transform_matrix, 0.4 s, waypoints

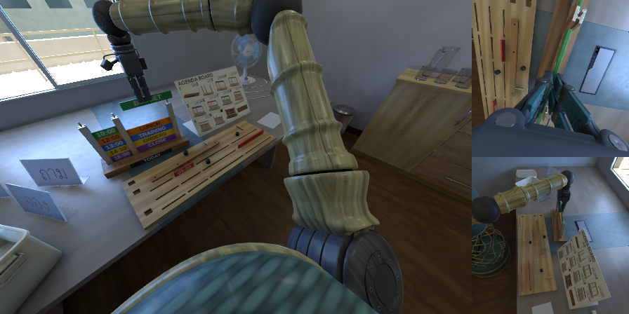R 837 -120 284, 0 0 -100, 100 3 0, 5. Camera 117 -49 545, 58 -43 -69, -59 -81 0
matrix: -0.026 1.000 0.002 0.837 1.000 0.026 -0.002 -0.120 -0.002 0.002 -1.000 0.284; gripper: 0.005

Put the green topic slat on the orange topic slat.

matrix: -0.026 1.000 0.002 0.848 1.000 0.026 -0.003 -0.098 -0.003 0.002 -1.000 0.285; gripper: 0.000
